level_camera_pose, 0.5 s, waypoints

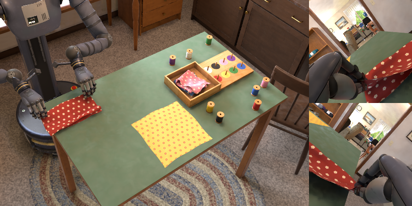R -451 1257 1010, 36 86 -37, 59 -52 -62, 0, tips 12 42 124, 17 51 126, 4 51 125, -13 47 122, -28 49 109. L -277 1257 1136, 24 86 -45, -41 51 76, 0, tips 15 -44 124, 21 -52 126, 4 -48 126, -13 -47 122, -28 -49 109. Base. Camera 1310, 3 75 66, 100 -4 0
R387814503536586463559448438000t500500500i500500500m500500500r500500500l500500500 L431814534524586455459551576000t500500500i500500500m500500500r500500500l500500500 B500500500

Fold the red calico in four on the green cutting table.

R388812501535586464560450438000t505524490i502486494m501493497l500501500 L432807531518588455459548578000t502478490i498514494m501507496l500499500
